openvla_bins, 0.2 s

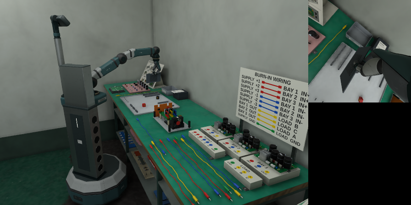R -13 -277 2266, -56 82 13, 79 49 37, 0, tips 36 62 111, 19 45 119, 5 35 74. Base. Camera 1527, -3 -94 -33

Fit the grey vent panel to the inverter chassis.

128 128 129 128 128 128 0 128 128 128 128 128 128 128 128 128 128 128 149
